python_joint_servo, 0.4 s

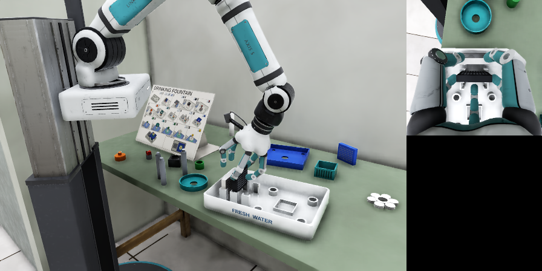R joints 19 48 105 8 55 -28, 447 -99 106, -39 26 -88, 92 9 -38, 70, tips 0 -43 147, 40 -13 147, 27 36 147, -24 34 147, -42 -14 147. Torso joints 792. Base. Camera 340 -921 506, 1 94 -34, 100 -3 -4
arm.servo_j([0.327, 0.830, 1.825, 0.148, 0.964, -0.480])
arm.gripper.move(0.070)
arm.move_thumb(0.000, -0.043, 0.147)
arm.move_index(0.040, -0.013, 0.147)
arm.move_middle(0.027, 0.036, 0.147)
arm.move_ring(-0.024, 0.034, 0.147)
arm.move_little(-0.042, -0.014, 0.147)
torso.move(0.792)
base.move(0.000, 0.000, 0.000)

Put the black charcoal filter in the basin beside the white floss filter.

arm.servo_j([0.327, 0.875, 1.807, 0.150, 0.937, -0.485])
arm.gripper.move(0.056)
arm.move_thumb(0.000, -0.042, 0.147)
arm.move_index(0.041, -0.013, 0.147)
arm.move_middle(0.007, 0.017, 0.138)
arm.move_little(-0.018, 0.000, 0.138)
